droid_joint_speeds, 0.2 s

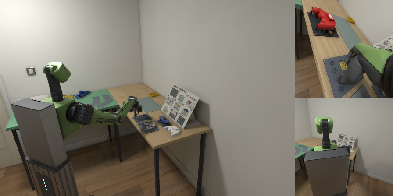R joints 54 -1 50 -67 -1, 747 -142 42, 0 0 -100, 100 3 0, 15, tips 17 25 107, 17 66 108, 7 44 70, -10 40 63. Torso joints 657. Base. Camera -690 -972 892, 83 41 -38, 43 -90 -4

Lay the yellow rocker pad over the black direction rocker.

[0.20, 0.01, 0.34, -0.55, 0.02, 0.86, 0.000, 0.000, 0.000, 0.000, 0.000, 0.000, 0.000, 0.000, 0.000, 0.000, 0.000, 0.000, 0.000, 0.000, 0.000, 0.00]
